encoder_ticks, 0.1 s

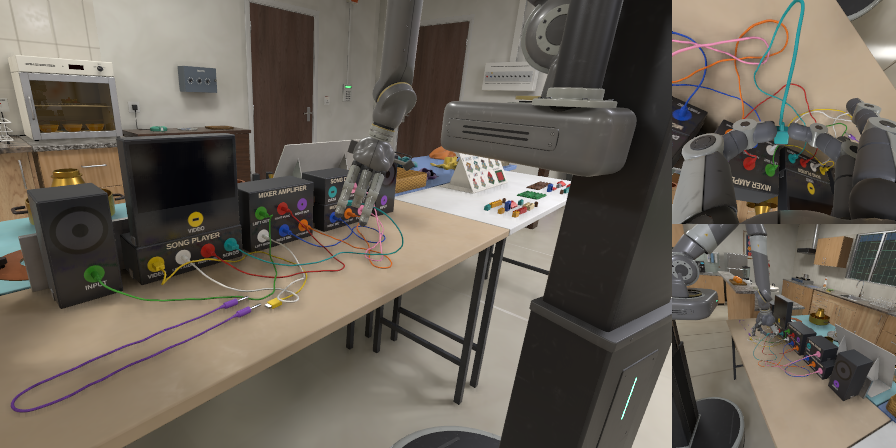R joints -21 38 -9 136 -69 -19 -47, 447 135 173, 15 22 -96, -78 63 2, 13, tips 0 -21 157, 30 91 177, 0 15 160, -30 91 178. Torso joints 935. Base. Camera -344 649 437, 82 -47 -32, -49 -87 4
1806,2477,1942,3591,1266,1833,1510,13,0,-21,157,30,91,177,0,15,160,-30,91,178,935,0,0,2048

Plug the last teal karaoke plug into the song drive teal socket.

1879,2491,1962,3537,1170,1864,1627,0,0,-12,152,30,93,176,0,-2,150,-30,93,177,936,0,0,2048
